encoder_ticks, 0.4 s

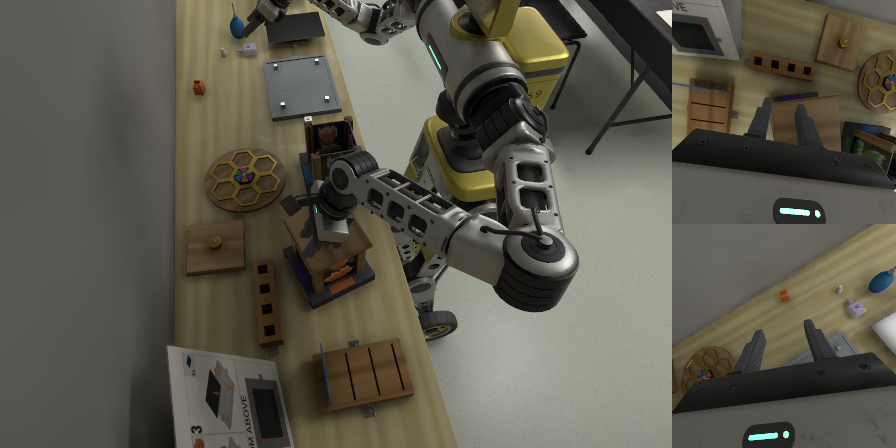R joints 11 42 17 119 -150 92 22, 469 -450 257, 67 -24 -71, -34 -94 0, 54. L joints 124 68 -124 129 -103 68 60, 419 264 253, 41 -1 -91, -4 -100 0, 32. Torso joints 474. Base. Camera 442 687 972, -10 -53 -84, -98 19 -1
2174,2528,2236,3399,347,3091,2302,54,3453,2827,635,3516,871,2816,2727,32,474,0,0,2048

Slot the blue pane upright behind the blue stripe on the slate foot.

2174,2528,2236,3399,347,3091,2302,54,3478,2983,637,3552,920,2818,2435,32,474,0,0,2048
